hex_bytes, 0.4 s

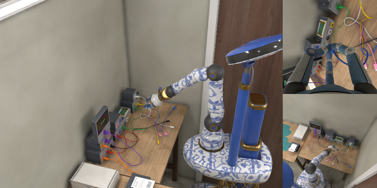R -9 1151 1648, -62 69 39, 56 73 -39, 4, tips 0 -4 144, 12 4 146, -12 4 146. Base. Camera 2189, -2 54 84, 100 4 0

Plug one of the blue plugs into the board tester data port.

4C789D9FA8125D8612FB3800800800800800800800800800800800800
